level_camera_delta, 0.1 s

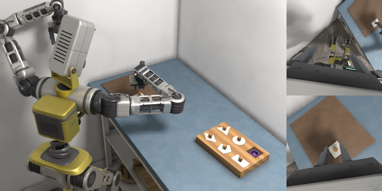R -38 1136 1688, -6 85 52, 99 0 13, 34. L -421 837 1648, 0 100 0, 92 0 -39, 110. Base. Camera 1214, -1 58 82, 100 1 0

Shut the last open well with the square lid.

R500511501500500500500 L500500500 B500500500
